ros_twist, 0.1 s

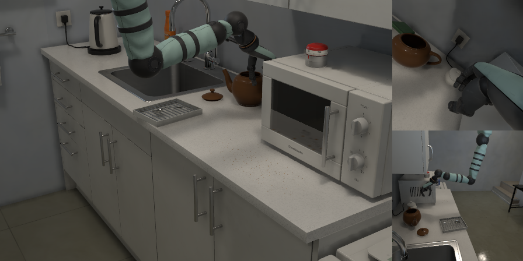R -37 506 162, 0 0 -100, 0 100 0, 34, tips 15 22 125, 23 71 126, 5 71 125, -11 40 66, -27 38 59. Base. Camera 1316 -548 686, -80 47 -38, 52 86 -2

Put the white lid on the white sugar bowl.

twist: {linear: {x: -0.002, y: -0.004, z: -0.004}, angular: {x: 0.00, y: 0.00, z: 0.00}}
gripper: {position: 0.034}
thumb: {thumb_x: 0.000, thumb_y: 0.000, thumb_z: 0.000}
index: {index_x: 0.000, index_y: 0.000, index_z: 0.000}
middle: {middle_x: 0.000, middle_y: 0.000, middle_z: 0.000}
ring: {ring_x: 0.000, ring_y: 0.000, ring_z: 0.000}
little: {little_x: 0.000, little_y: 0.000, little_z: 0.000}
cmd_vel: {linear: {x: 0.000, y: 0.000}, angular: {z: 0.00}}
